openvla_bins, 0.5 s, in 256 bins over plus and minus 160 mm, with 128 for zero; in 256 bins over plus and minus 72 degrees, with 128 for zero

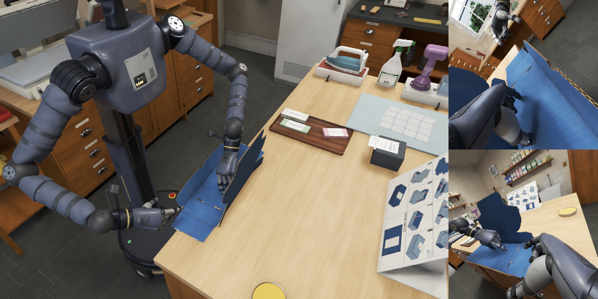R -190 188 1019, 40 -18 90, 91 21 -36, 62, tips 15 -7 124, 15 96 125, 6 44 74, -10 40 67, -22 39 59. L 15 133 1191, 20 78 59, 46 -60 65, 52, tips 10 -2 125, 14 -96 126, 6 -44 73, -10 -41 65, -21 -39 58. Base. Camera 1799, -1 -74 -68

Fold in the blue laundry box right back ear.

195 136 115 87 128 140 72 129 142 128 128 119 128 128 128 127 128 128 127 128 128 128 128 128 128 128 128 128 158 128 128 128 128 128 128 128 128 128 128 128 128 128 128 128 128 128 128
